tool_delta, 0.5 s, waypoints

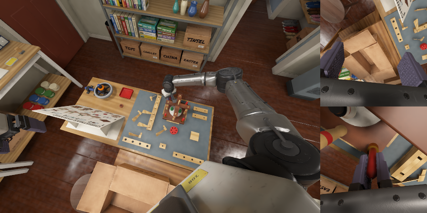R 71 750 379, 8 98 -16, -87 0 -49, 13. L -416 331 37, 0 100 0, 82 0 57, 94. Base. Head -35 68. Camera 833, 0 93 38, 100 0 0

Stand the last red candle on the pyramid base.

R498500517500500500487 L500500500 B500500500
